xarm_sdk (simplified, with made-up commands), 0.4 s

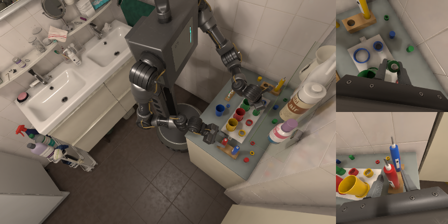R 478 -241 102, 85 7 -53, 8 -100 0, 48. L 597 64 111, 41 29 -87, 59 -81 0, 27. Base. Camera 470 -590 1093, -34 34 -88, 87 47 -16
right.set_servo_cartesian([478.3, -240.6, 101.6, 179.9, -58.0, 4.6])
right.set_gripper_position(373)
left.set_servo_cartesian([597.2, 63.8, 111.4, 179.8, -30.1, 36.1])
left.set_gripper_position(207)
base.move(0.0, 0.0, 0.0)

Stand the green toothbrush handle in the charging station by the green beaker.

right.set_servo_cartesian([478.2, -240.5, 101.6, 179.9, -58.0, 4.6])
right.set_gripper_position(165)
left.set_servo_cartesian([597.3, 63.7, 111.3, 179.8, -30.1, 36.1])
left.set_gripper_position(339)
base.move(-0.2, 0.0, 0.0)
